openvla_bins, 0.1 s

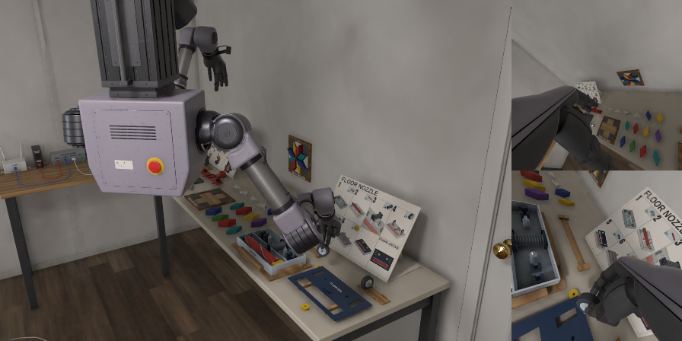R 254 275 1671, -6 98 17, 42 -13 90, 11, tips 15 33 124, 22 60 125, 5 59 125, -12 43 56, -28 39 51. L -143 -340 1796, 2 94 35, -19 34 -92, 96, tips 15 12 123, 26 -105 124, 5 -106 125, -16 -106 122, -40 -102 103. Base. Camera 967, -2 -94 -35

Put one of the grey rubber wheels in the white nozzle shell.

114 126 136 123 102 119 0 128 128 128 128 128 128 128 128 128 128 128 128 128 128 128 128 128 128 128 128 128 255 128 128 128 128 128 128 128 128 128 128 128 128 128 128 128 128 128 128
